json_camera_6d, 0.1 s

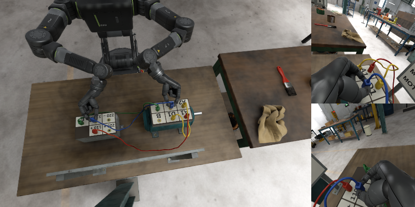R -290 69 716, 21 94 27, -97 24 -8, 3, tips 16 34 124, 16 58 125, 7 45 64, -10 43 57, -22 41 52. L 73 1 698, 3 96 28, -99 6 -10, 3, tips 17 -33 124, 17 -58 125, 7 -44 63, -10 -43 56, -22 -42 51. Base. Camera 1647, 6 -35 -93
{"right": {"position": [-0.290, 0.069, 0.716], "rotation": [0.137, 0.240, -0.961, -0.968, 0.237, -0.079], "gripper": 0.003, "thumb": [0.016, 0.034, 0.124], "index": [0.016, 0.058, 0.125], "middle": [0.007, 0.045, 0.064], "ring": [-0.010, 0.043, 0.057], "little": [-0.022, 0.041, 0.052]}, "left": {"position": [0.073, 0.001, 0.698], "rotation": [0.116, 0.277, -0.954, -0.993, 0.062, -0.103], "gripper": 0.003, "thumb": [0.017, -0.033, 0.124], "index": [0.017, -0.058, 0.125], "middle": [0.007, -0.044, 0.063], "ring": [-0.010, -0.043, 0.056], "little": [-0.022, -0.042, 0.051]}, "base": [0.000, 0.000, 0.000]}

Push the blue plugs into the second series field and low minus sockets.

{"right": {"position": [-0.291, 0.075, 0.728], "rotation": [0.159, 0.408, -0.899, -0.971, 0.227, -0.068], "gripper": 0.000, "thumb": [0.019, 0.066, 0.109], "index": [0.022, 0.027, 0.108], "middle": [0.007, 0.045, 0.064], "ring": [-0.010, 0.043, 0.057], "little": [-0.022, 0.041, 0.052]}, "left": {"position": [0.072, 0.007, 0.708], "rotation": [0.118, 0.421, -0.899, -0.993, 0.064, -0.101], "gripper": 0.000, "thumb": [0.019, -0.065, 0.109], "index": [0.022, -0.026, 0.109], "middle": [0.007, -0.045, 0.062], "ring": [-0.010, -0.044, 0.055], "little": [-0.022, -0.042, 0.052]}, "base": [0.000, 0.000, 0.000]}
